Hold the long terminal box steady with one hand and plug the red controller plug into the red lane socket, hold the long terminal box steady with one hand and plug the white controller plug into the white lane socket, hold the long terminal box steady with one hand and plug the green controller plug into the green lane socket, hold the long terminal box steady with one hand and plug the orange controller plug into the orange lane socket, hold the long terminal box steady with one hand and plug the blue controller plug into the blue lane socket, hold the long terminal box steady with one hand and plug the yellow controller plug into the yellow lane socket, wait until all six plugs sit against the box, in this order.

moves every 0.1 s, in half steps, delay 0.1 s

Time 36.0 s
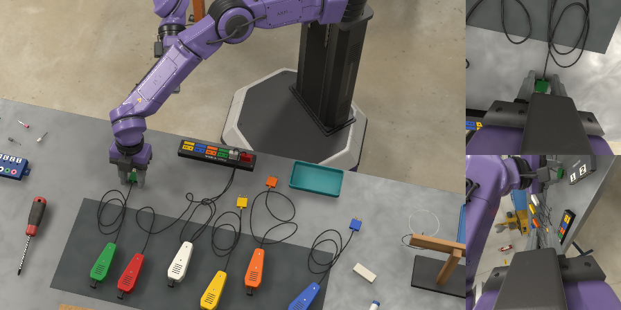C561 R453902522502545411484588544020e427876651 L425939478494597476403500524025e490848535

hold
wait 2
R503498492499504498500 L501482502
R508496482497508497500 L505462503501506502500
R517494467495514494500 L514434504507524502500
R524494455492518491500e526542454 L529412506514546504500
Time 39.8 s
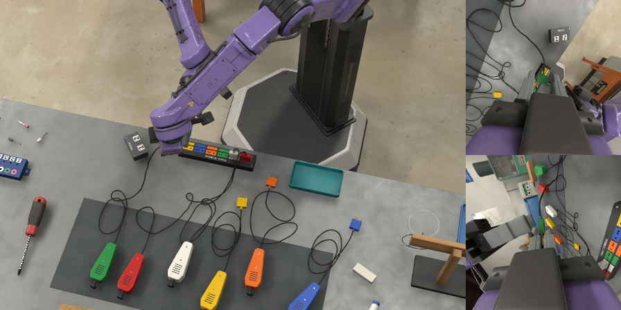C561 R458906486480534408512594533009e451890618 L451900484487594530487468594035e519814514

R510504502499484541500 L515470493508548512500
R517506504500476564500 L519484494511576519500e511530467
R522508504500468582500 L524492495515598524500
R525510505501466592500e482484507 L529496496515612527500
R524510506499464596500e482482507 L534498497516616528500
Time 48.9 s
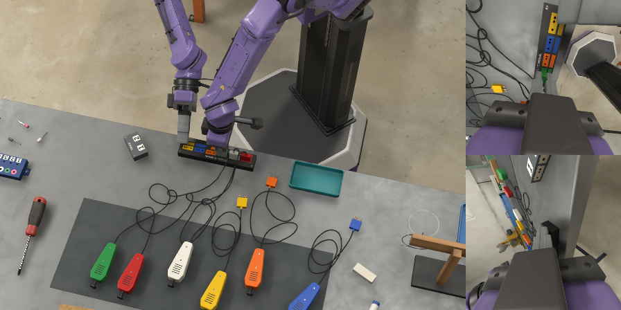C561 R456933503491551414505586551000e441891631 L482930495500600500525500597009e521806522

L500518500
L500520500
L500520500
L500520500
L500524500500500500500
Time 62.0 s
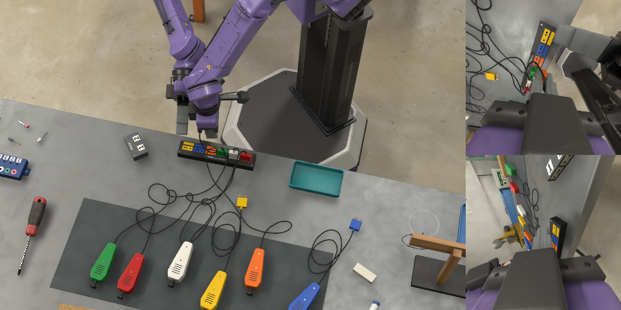C561 R456927505493551414500586551000e438888633 L476920502504600501509499600009e521801529

hold
L500500500
R500500500
hold
R499502498 L500502500
R499512493 L500512500
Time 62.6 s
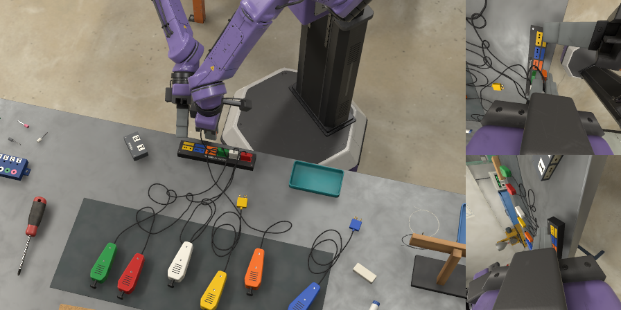C561 R456928505494552415504586551000e439889632 L476921502500600500523500597009e523801527

R499522490 L500524500
R499526490 L500534497
R499524493 L500538494
R500518497 L498530489
R502512499 L497522484
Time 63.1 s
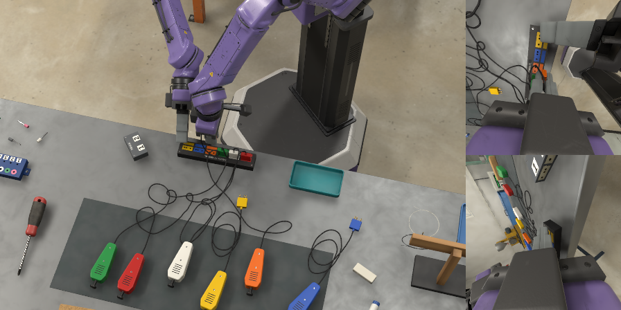C561 R456932503494552415504586551000e440890631 L476927502500600501523499597009e520804525

R500510500 L494510478
R500508500 L495506476
R500506500 L496502480
R500506500
hold
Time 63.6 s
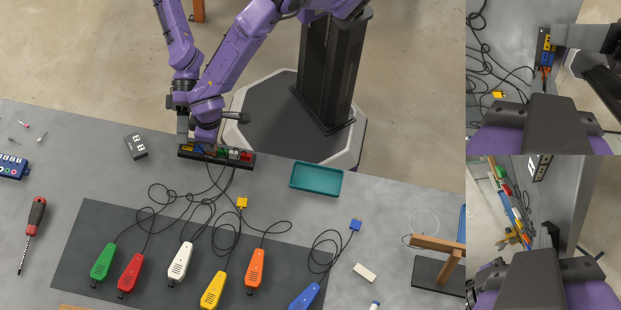C561 R456933503494551414503586551000e441891630 L475929498500600501523499597009e519807522

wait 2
L499500498499500498500
L499502498497500500500
L499504498
L500508500
L500510500
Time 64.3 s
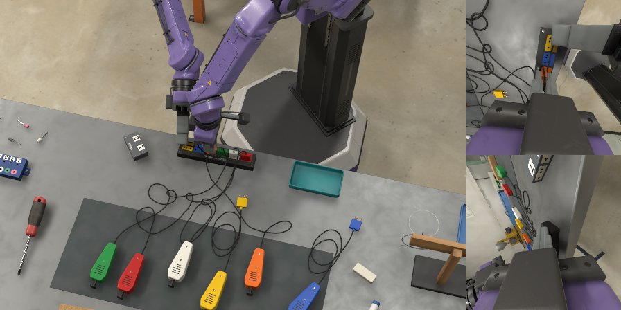C561 R456933503494551414504586551000e441891630 L474929497500600499523500597009e518807523

L500512500
L499514498
L499516498
L499518498
L499520498
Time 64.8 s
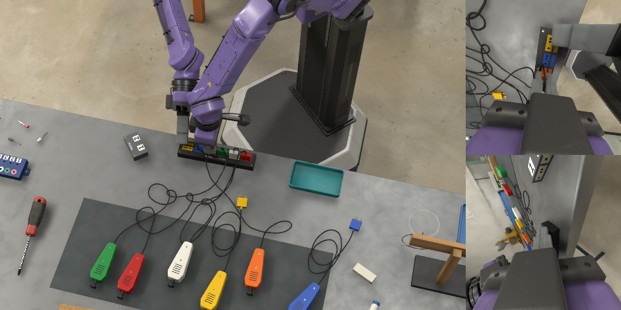C561 R456933503494551414503586551000e441891630 L475931497500600499523501597009e517808522

L499522498
L499520498
L499524498
R497502497500500500500 L499502498
hold
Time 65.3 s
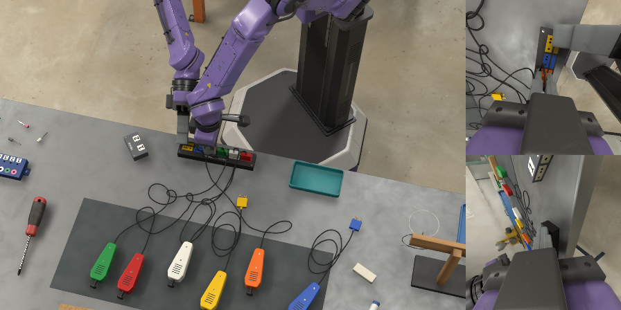C561 R456933503493551414503586551000e442891630 L475932497501600499523501597009e516809522

hold
hold
hold
hold
L500502500503500500514
hold
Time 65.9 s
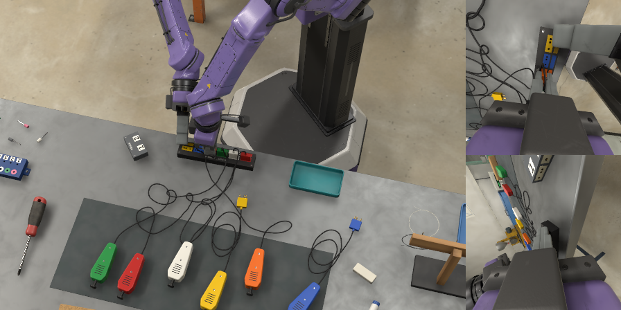C561 R456933503494551414503586551000e441891631 L474932497500600499523501597009e517809522

hold
hold
L498498501
L500486500
L502468499
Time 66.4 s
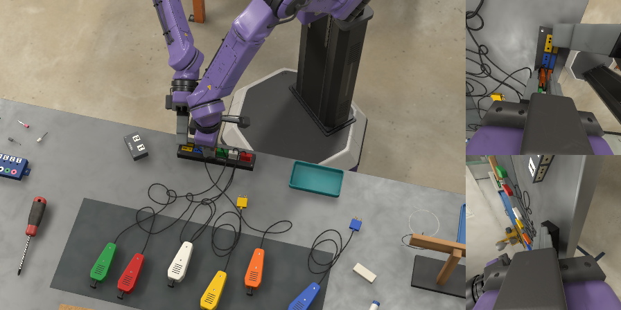C561 R456933503494551414503586551000e441891630 L475932497500600500523500597023e517809521

L512440492
L530418482
L565410459500498500500
R501496502 L601420439500492500500
R506474510 L628442421500480500500
